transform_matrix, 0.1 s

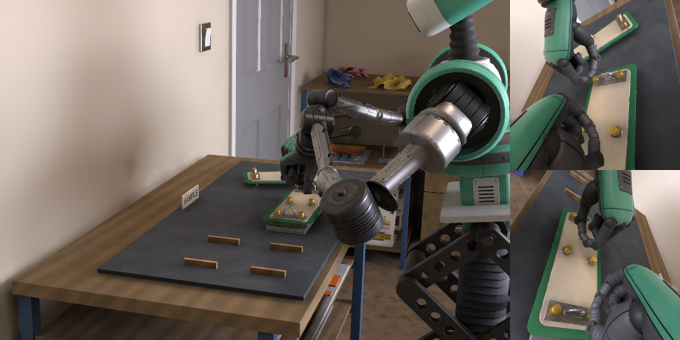R 426 -104 68, -1 -1 -100, 34 94 -1, 0, tips 17 42 106, 19 51 107, 7 43 69, -10 40 61, -21 40 55. L 394 23 69, 1 1 -100, -55 83 0, 0, tips 17 -42 106, 19 -51 107, 6 -43 69, -10 -40 61, -21 -39 55. Base. Camera -4 1742 600, 28 -92 -26, -96 -29 1
right matrix: -0.940 0.341 -0.005 0.426 0.341 0.940 -0.005 -0.104 0.003 -0.007 -1.000 0.068; gripper: 0.000; thumb: 0.017 0.042 0.106; index: 0.019 0.051 0.107; middle: 0.007 0.043 0.069; ring: -0.010 0.040 0.061; little: -0.021 0.040 0.055
left matrix: -0.835 -0.551 0.005 0.394 -0.551 0.835 0.005 0.023 -0.007 0.002 -1.000 0.069; gripper: 0.000; thumb: 0.017 -0.042 0.106; index: 0.019 -0.051 0.107; middle: 0.006 -0.043 0.069; ring: -0.010 -0.040 0.061; little: -0.021 -0.039 0.055
base: 0.000 0.000 0.000

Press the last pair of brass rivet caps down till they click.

right matrix: -0.927 0.374 0.003 0.435 0.374 0.927 0.003 -0.104 -0.002 0.004 -1.000 0.060; thumb: 0.020 0.056 0.095; index: 0.023 0.038 0.097; middle: 0.007 0.043 0.066; ring: -0.010 0.041 0.058; little: -0.021 0.040 0.053
left matrix: -0.778 -0.628 0.005 0.383 -0.628 0.778 -0.003 0.005 -0.002 -0.005 -1.000 0.061; thumb: 0.020 -0.059 0.093; index: 0.023 -0.036 0.095; middle: 0.006 -0.043 0.066; ring: -0.010 -0.041 0.058; little: -0.021 -0.039 0.053
